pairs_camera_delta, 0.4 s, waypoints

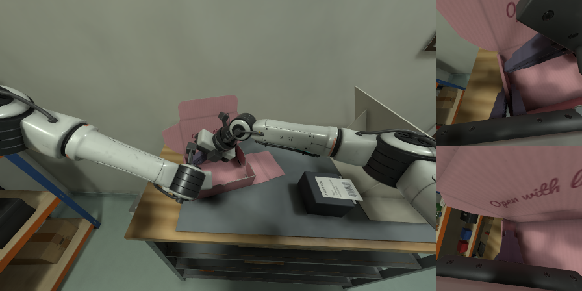R -99 68 579, -64 45 62, 77 39 50, 0. L -108 132 573, -17 22 96, 98 -4 19, 12. Base. Head 0 42. Camera 521, 0 -74 -67

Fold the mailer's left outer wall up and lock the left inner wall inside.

R: position x=-2 y=-1 z=-2 rotation rx=-0.3 ry=-0.3 rz=+0.4 | L: position x=+2 y=+1 z=+1 rotation rx=+0.0 ry=+0.3 rz=+0.3 grip=-10 | base forward=+0 left=+0 turn_left=+0.0
